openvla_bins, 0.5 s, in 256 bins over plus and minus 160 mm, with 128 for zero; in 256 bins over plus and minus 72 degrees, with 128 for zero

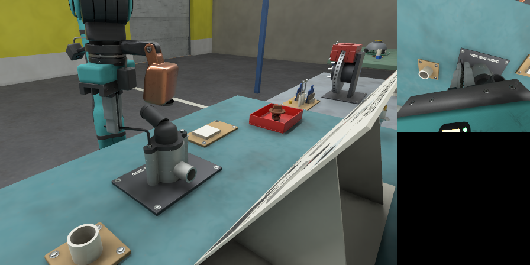R -165 -14 486, -4 92 39, 24 -37 90, 4. Camera 1165, 0 -91 -42

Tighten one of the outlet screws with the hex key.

134 122 141 128 154 140 0
